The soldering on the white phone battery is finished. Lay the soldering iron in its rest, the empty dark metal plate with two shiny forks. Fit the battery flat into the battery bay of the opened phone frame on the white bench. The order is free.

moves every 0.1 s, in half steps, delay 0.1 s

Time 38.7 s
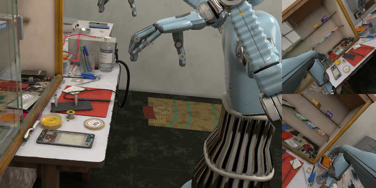C523 R481548563500600500400500510108t516523626i525655627m507655627r489656622l472656603e545522629 L519561456500600500600500490108t516477626i525345627m506345627r489344622l472344603e594570417

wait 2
Lr500512503l500503502
Lr499548501l502530515
Li501500500r500578477l507571508
Lr502573450l509585472
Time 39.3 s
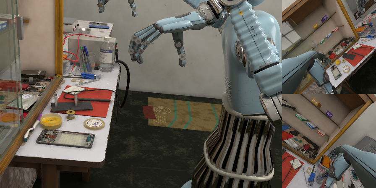C523 R481548563500600500400500510108t516523626i525655627m507655627r489656622l472656603e545522629 L519561456500600500600500490108t516477626i525345627m506345627r488397620l475382619e594570417

Lr502540454l504556448
Lr502512474l502520459
Ll500502480
Lt500501499r500501497l501501493
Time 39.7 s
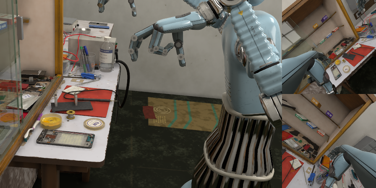C523 R481548563500600500400500510108t516523626i525655627m507655627r489656622l472656603e545522629 L519561455500600500600500490108t516477627i526345627m506345627r491437574l479439567e594570417

Lt500500499r500500498l501500496
Ll501500498e494506501
Lt500501500e475518505
Le466524509
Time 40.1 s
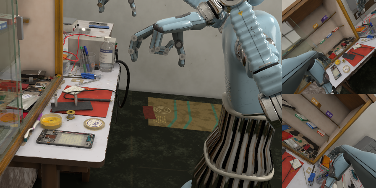C523 R481548563500600500400500510108t516523626i525655627m507655627r489656622l472656603e545522629 L519561455500600500600500490108t516475626i526345627m506345627r491437572l479439563e593571418

Le462524511
R503498501 L503498501e461522512
R501500506 L499502505500498500500t500493501i500511500m500511500e459522513
R496498516 L489508516500496500500t500490502i500512500m500512500e467512511
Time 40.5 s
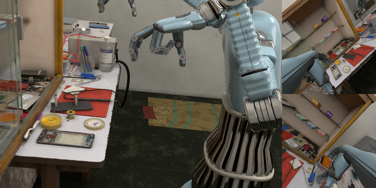C523 R481548564500600500400500510108t516523626i525655627m507655627r489656622l472656603e545522629 L519561456500600500600500491108t516476627i526348628m506348627r491437572l479439563e583577421

R492498533 L476514530500490500500t500489500i500512500m500512500
R490500553 L461522549500482500500t500490500i500512500m500512500
R486500571 L449530563500478500500t500489500i500512500m500512500
R482500583 L442536574500476500500i500512500m500512500
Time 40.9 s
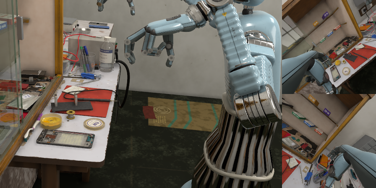C523 R479548574500600500400500509108t516523626i525655627m507655627r489656622l472656603e550524636 L510566465501600500600499503080t516463629i526366627m506365627r491437572l479439563e579571420

R483498577 L444534570501476502500i500512500m500512500
R488500558 L455528557501482502500t500495499i500512500m500512500
R492500542 L464524545501484502500t500492500i500505500m500505500e466426513
R492500537 L465524539501484502500t500489500i500505500m500505500e443464522
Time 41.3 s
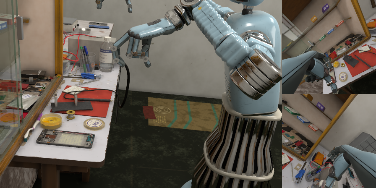C523 R476548588500600500400500509108t516523626i525655627m507655627r489656622l472656603e556527644 L500573478501600499598499519059t516455628i526379627m506379627r491437572l479439563e572551422

R493500532 L459524545504482502500t500489500m500504500e410516537
R494500525 L454530555503476501500t500489499i500503500e381538559
R497496518 L452532561501472502500t500499500i500503500l501500499e382526572
R498500513 L454532560498466501500t500497500i500501500l501500500e391512583
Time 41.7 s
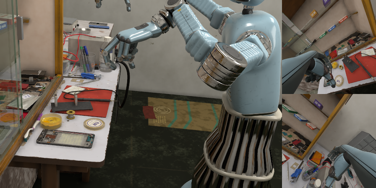C523 R475548593500600500400500509108t516523626i525655627m507655627r489656622l472656603e558527646 L492578488501600501594499533044t516443628i526382627m506383627r491437572l479439563e555554429

L454534560500460500500t500497500i500502500m500502500r500500499l501500499e404480590
L456536559500456500500t500491499i499504499m500505499r500500496l501500496e421438591
L460534550498450501500t500500499i500501500m500501500r499500500l501500500e434420597
L465530542498446501500t500500499i500498500m501498500e445426603
